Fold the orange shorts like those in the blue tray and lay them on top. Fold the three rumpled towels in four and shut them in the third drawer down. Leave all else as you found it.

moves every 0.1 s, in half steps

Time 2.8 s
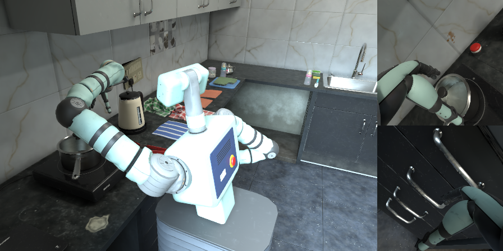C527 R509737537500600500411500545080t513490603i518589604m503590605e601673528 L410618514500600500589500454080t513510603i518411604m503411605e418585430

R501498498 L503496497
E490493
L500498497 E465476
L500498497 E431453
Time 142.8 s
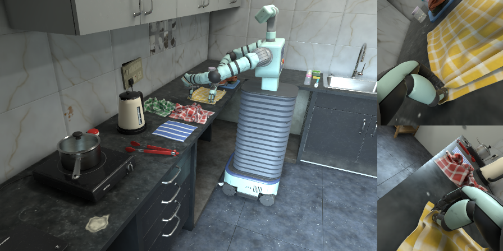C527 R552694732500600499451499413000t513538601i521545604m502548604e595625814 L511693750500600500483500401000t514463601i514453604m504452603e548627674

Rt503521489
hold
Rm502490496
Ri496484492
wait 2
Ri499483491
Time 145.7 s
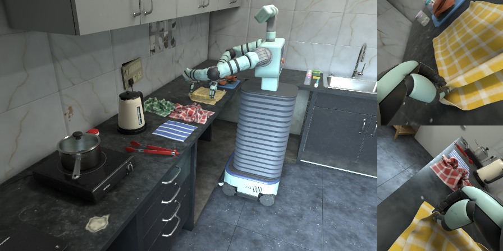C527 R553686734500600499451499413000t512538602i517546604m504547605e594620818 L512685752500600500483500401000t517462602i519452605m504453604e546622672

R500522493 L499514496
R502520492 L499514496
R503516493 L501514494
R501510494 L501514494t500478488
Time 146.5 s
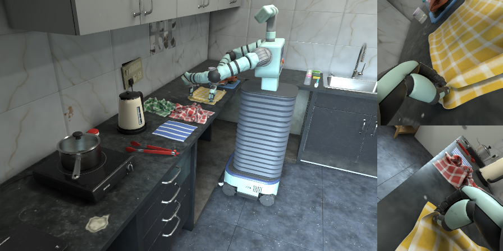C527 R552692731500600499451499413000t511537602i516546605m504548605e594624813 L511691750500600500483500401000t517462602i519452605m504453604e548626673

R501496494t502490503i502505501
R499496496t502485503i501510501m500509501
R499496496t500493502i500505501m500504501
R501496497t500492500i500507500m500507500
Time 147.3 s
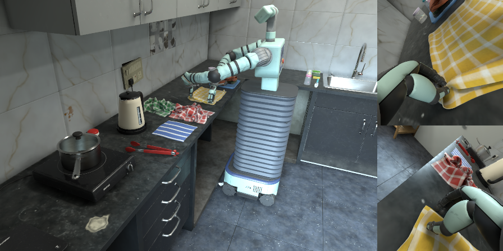C527 R551691728500600499451499413025t513520605i518558605m504559605e594624811 L511691750500600500483500401000t517462602i519452605m504453604e548626673

R498494494t500499500i500501500m500501500
R497494492t500494500i500506500m500506500
R499494491t500498500i500501500m500501500
R499492491t500494500i500506500m500506500
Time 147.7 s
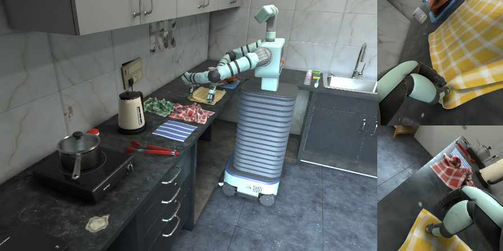C527 R549691726500600499451499413034t513516605i518563606m504563606e593624809 L511691750500600500483500401000t517462602i519452605m504453604e548626673

R496490491t500499500i500501500m500501500
R497488492t500496500i500504500m500504500
R499484496t500498500i500501500m500501500
R502478503t500496500i500503500m500504500
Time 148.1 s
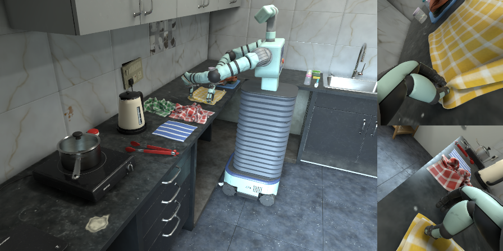C527 R548688725500600499451499413041t513512605i518566606m504566606e592623807 L511691750500600500483500401000t517462602i519452605m504453604e548626673

R504472509t500498500i500501500m500501500 L503496501
R506472515t500497500i500503500m500503500
R508476519
R509486520
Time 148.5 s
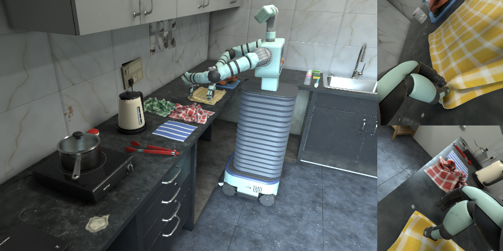C527 R549683728499600499451499413047t512509605i518569606m504569606e592620811 L511691750500600500483500401000t517462602i519452605m504453604e548626673

R511494519
R512500521
R512502525
R514504527
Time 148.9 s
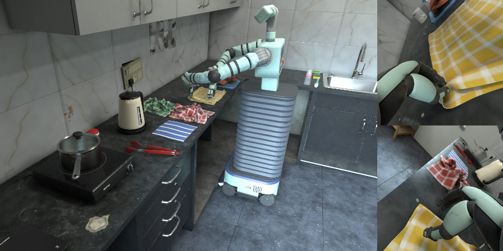C527 R551684733499600499450499413047t512509605i518569606m504570606e593620816 L511691750500600500483500401000t517462602i519452605m504453604e548626673

R515506526
R511502517
hold
hold
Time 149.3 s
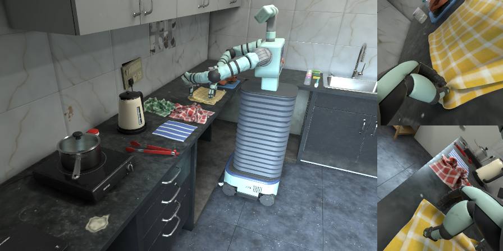C527 R553685736500600499451499413047t512509605i518569606m504570606e595620820 L511691750500600500483500401000t517462602i519452605m504453604e548626673

hold
R502506499
R502512499
R502514499
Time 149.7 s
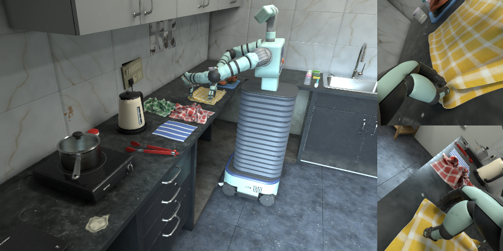C527 R553687735500600499451499413047t512509605i518569606m504570606e595621819 L511691750500600500483500401000t517462602i519452605m504453604e548626673

R501514497
R501514497
R503512498
R504506499
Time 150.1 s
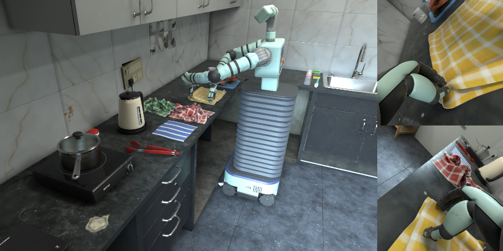C527 R552690735500600499451499413047t512509605i518569606m504570606e595624817 L511691750500600500483500401000t517462602i519452605m504453604e548626673

R503500501
hold
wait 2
R504504502
R504508502
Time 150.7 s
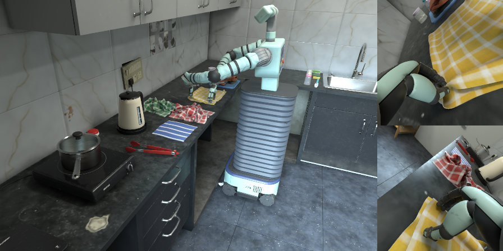C527 R552691735500600499451499413047t512509605i518569606m504570606e596624817 L511691750500600500483500401000t517462602i519452605m504453604e548626673

R504508502
R503504501
R503502501
hold
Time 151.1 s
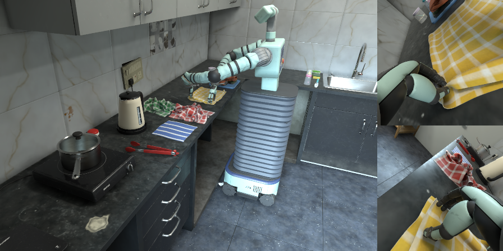C527 R552693735500600499451499413047t512509605i518569606m504569605e596625817 L511691750500600500483500401000t517462602i519452605m504453604e548626673

R501500502m500501500
R501502502
hold
R504502502m499501500
Ri500501500
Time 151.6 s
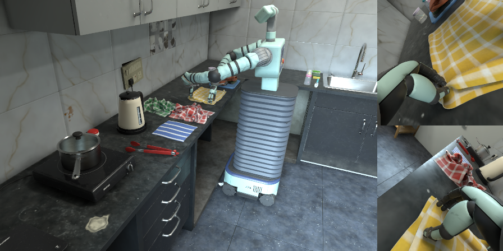C527 R552693735499600499451499413048t512509605i518570606m504570605e596626817 L511691750500600500483500401000t517462602i519452605m504453604e548626673

R503504501502500499500
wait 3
Rt501501500i500499500m500499501
Rt501506500i500496500
Rt501512499i500492499m500496500
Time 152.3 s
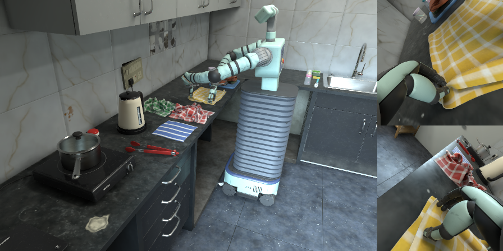C527 R552693735500600499451499413046t513510605i517569605m503569605e596626817 L511691750500600500483500401000t517462602i519452605m504453604e548626673

Rt501517498i500489499m500494500
Ri500490499m500494500
Rt500507499m500495500
Rt500501500m500497500
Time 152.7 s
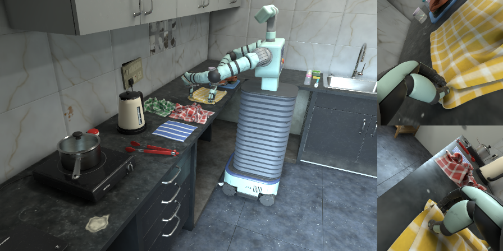C527 R552693735500600499451499413023t513525603i517560605m504562604e596626817 L511691750500600500483500401000t517462602i519452605m504453604e548626673

Rt500497500i500499500m500499500
Rt500492501i500503501m500502501
Rt499490501i500505501m500504501
Rt499491501i501506501m500504501
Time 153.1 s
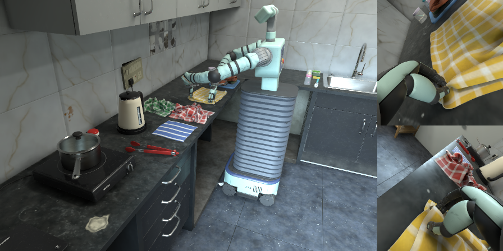C527 R552693735500600499451499413029t513519604i517560605m504562604e596626817 L511691750500600500483500401000t517462602i519452605m504453604e548626673

Rt500493501i501506501m500505501
Rt500494500i501506500
Rt500496500
Rt500499500i501503500m499501501
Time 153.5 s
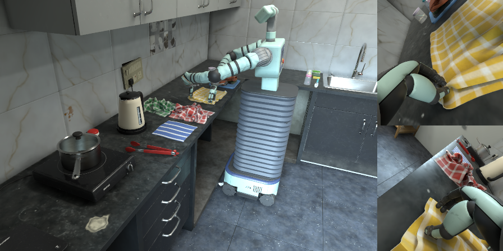C527 R552693735500600499451499413040t512512604i518565605m504565605e596626817 L511691750500600500483500401000t517462602i519452605m504453604e548626673

Rt500505500i500498500
Rt501512499i500493500m500498500
Rt501519496i499488498m500496499
Rt502521495i500486498m500493499
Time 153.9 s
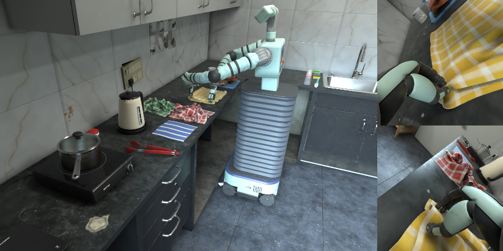C527 R552693735500600499451499413026t513522603i518560605m504562604e596626817 L511691750500600500483500401000t517462602i519452605m504453604e548626673

Rt501514497i500489498
Rt500504499i500495499
Rt499499501i500498500m500499501
R502502503t499497501i500499500
R502504503t499495502i500501501
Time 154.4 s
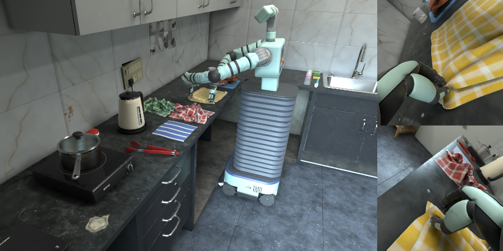C527 R552693735500600499451499413011t513531602i517553604m504556604e596626817 L511691750500600500483500401000t517462602i519452605m504453604e548626673

Rt499493502i500502501
Rt499492502i500504501m500501501
Rt500495501i500502501m500500501
Rt500501500m500501501
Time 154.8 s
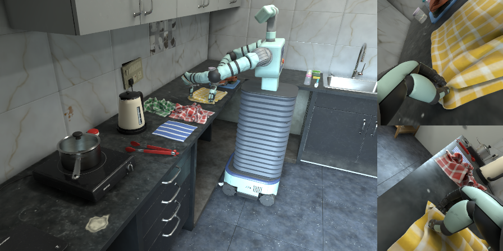C527 R552693735500600499451499413017t513525604i517554604m504556604e596626817 L511691750500600500483500401000t517462602i519452605m504453604e548626673

Rt501507499i500498500m500499500
R504504502t501512497i500495499m500498500
Rt501514496i500493498m500496499
Rt502516494i500490497m500495499
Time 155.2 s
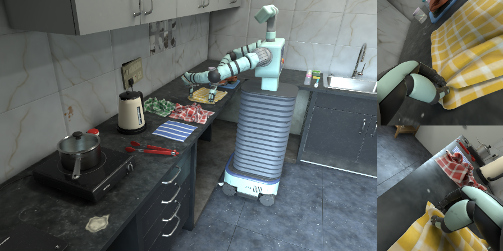C527 R552693735500600499451499413006t513534602i517551604m504554603e596626817 L511691750500600500483500401000t517462602i519452605m504453604e548626673

Rt502515494i500489497m500495499
Rt502515493i500489496m500495499
Rt503517492i499487495m500495498
Rm500495498
Rt503519491i499486494m500494498
Rt503520490i500485494
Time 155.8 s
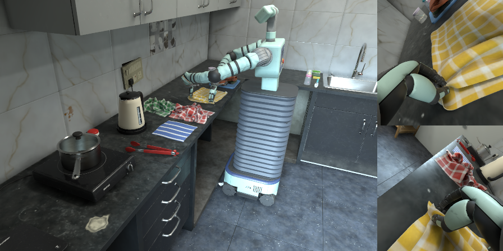C527 R553693735500600499451499413001t513536602i517549604m504551603e596626817 L511691750500600500483500401000t517462602i519452605m504453604e548626673

Rt503521490m500493498
Rt503521489i499484493
hold
Rt503522489
Rm500493497
Ri498483493
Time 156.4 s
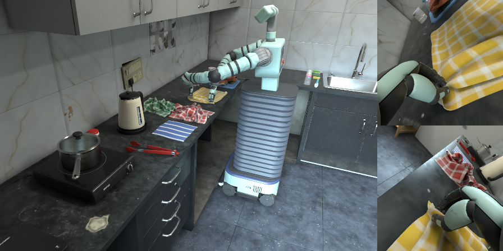C527 R553693735500600500451499413001t513536602i518550604m503551604e596626817 L511691750500600500483500401000t517462602i519452605m504453604e548626673

Rm500492497
hold
hold
R501504502
Rt505522488
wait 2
R503490505 L503486505
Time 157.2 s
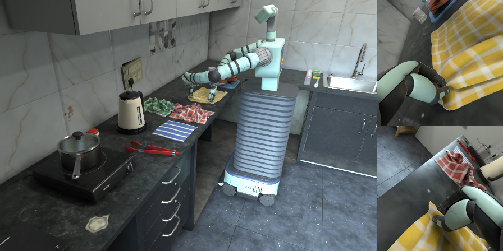C527 R553693735500600500451500413001t511536602i514549604m503550604e596626817 L511691750500600500483500401000t517462602i519452605m504453604e548626673

R505478511 L505474511
R506470513t505523488i503482493 L506470513
R508468512m501493497 L509470513
R510468510 L509468513
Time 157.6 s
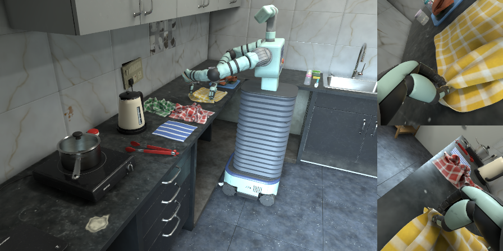C527 R553688737500600500451500413001t512535602i515549605m503549604e596622820 L512686752500600500483500401000t517462602i519452605m504453604e547623672

R510466510i502482492m501492497 L506468513
R508466512t504524487 L506470513e493480507
R507468510 L508472512
R506470513t504525487 L508470512
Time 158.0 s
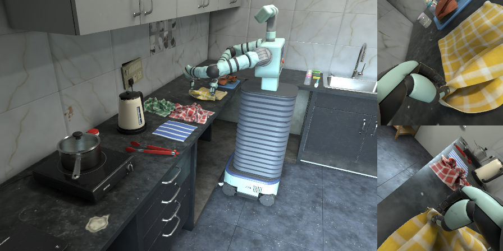C527 R554681739500600500451500413001t512535603i515549605m504549604e596618824 L513679755500600500484500401000t517462602i519452605m504453604e545618673

R508470512 L508472512
R506480506 L506482508
Ri501481492
R503498501i501481491m500492496
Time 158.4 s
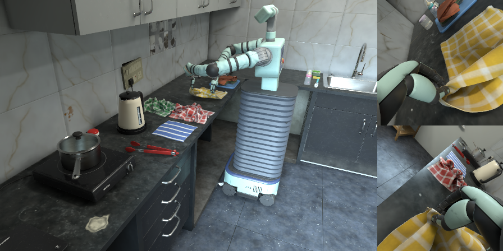C527 R555677741500600500451500413001t513535603i516549605m504549604e596615826 L514676757500600500483500401000t517462602i519452605m504453604e545617673

hold
Rm500491496 L503496501
Rt502526486
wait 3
R499508496 L499514496
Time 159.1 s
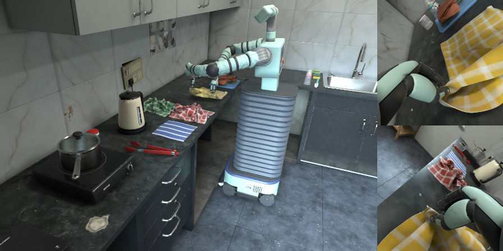C527 R555678741500600500451500413001t515535603i520548605m504548604e596615826 L514676756500600500483500401000t517462602i519452605m504453604e545617673

R498518489 L497530488
R498522487 L497536485
R498522487 L497534485
R498522489 L497530485
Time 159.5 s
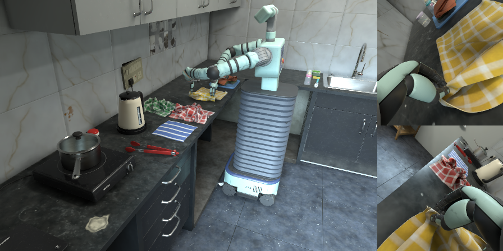C527 R554683738500600500451500413001t515535603i520548605m504548604e595619822 L513684753500600500483500401000t517462602i519452605m504453604e546621673

R498520489 L499526488
R498520489 L499522488
R499522488 L499518488
R499522488 L499512491
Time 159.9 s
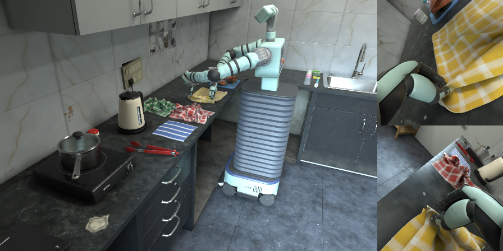C527 R553688735500600500451500413001t515535603i520548605m504548604e595622818 L512690751500600500483500401000t517462602i519452605m504453604e547625673

R498520489 L500506493t500479488
R500512493i497481491 L500502493t499485493i498515494m500506498
L500498493t497499499i498505498m500500499
L501496494t496510502i498497500m500495501
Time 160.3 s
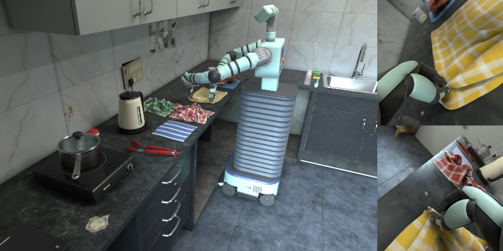C527 R552691734500600500451500413001t514535603i517549605m503548604e595625816 L511691749500600500483500401000t517463602i519452605m503453604e548626672

L501496494t495510502m500496501
L501496494t496515502i499491500m500491501
L502496496t499507501i500496500m500497500
L502496496t500508500i500493500m500493500
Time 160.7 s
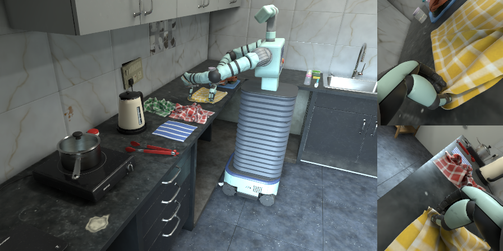C527 R552691734500600500451500413001t513535603i516549605m503548604e595625816 L511691747500600500483500401018t512476604i517446605m503446605e548625671

L502496496t501502500i501498500m500498500
L502496496t500506500i500493500m500493500
L501494494t500502500i500497500m500498500
L501494494t500507500i500493500m500493500
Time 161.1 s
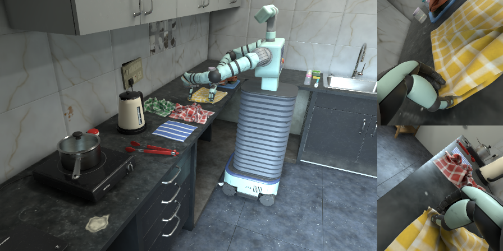C527 R552691734500600500451500413001t513535603i516549605m503548604e595625816 L510691746500600500483500401028t512481604i518440605m503440605e548625670

L501494494t500502500i500498500m500498500
L502494492t500506500i500495500m500494500
L500494490t500502500i500498500m500498500
L498492489t500505500i500496500m500496500
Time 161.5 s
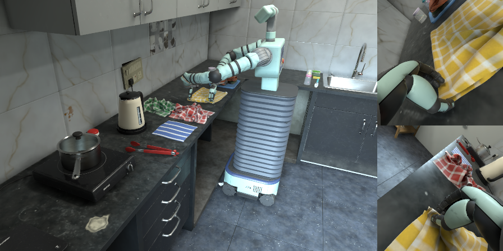C527 R552691734500600500451500413001t513535603i516549605m503548604e595625816 L510690744500600500483500401037t512485604i518436605m503435605e548625669

L498490489t500502500i500498500m500498500
L502488492t500503500i500497500m500497500
L504486495
L504478499500504500500t500503500i500498500m500498500
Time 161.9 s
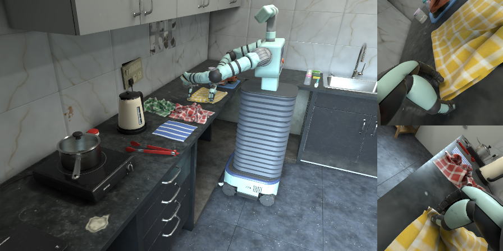C527 R552691734500600500451500413001t513535603i516549605m503548604e595625816 L510688742500600500484500401043t512488604i518433605m503432605e548624667

L507470507500508500500i500498500m500498500
L509468513500508500500t500503500i500498500
L510472515500508500500
L511482517500508500500
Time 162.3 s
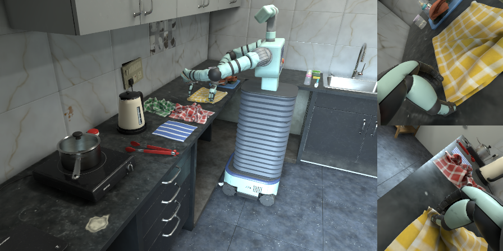C527 R552691734500600500451500413001t513535603i516549605m503548604e595625816 L511683744500600500478500403047t512491604i518431605m503431605e547621667

L512494518500506500500
L513500523500506500500e493498522
L512500525500506500500
L512502528500506500500
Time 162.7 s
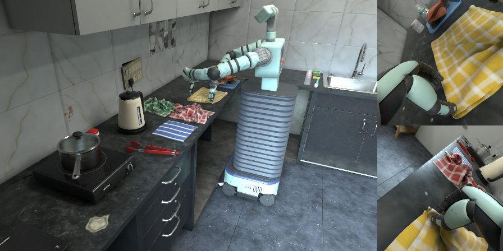C527 R552691734500600500451500413001t513535603i516549605m503548604e595625816 L513683749500600500473500404048t512491604i518431605m503431605e546621671

L512506528500506500500
L508504516
L506498506
hold
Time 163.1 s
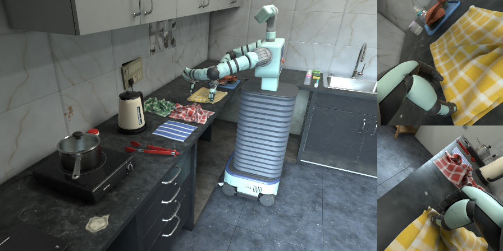C527 R552691734500600500451500413001t513535603i516549605m503548604e595625816 L514684753500600500470500405048t512491604i518431605m503431605e546622674

hold
L502504496t501499500
L502512492t501498500i500501500
L502514489m500501500
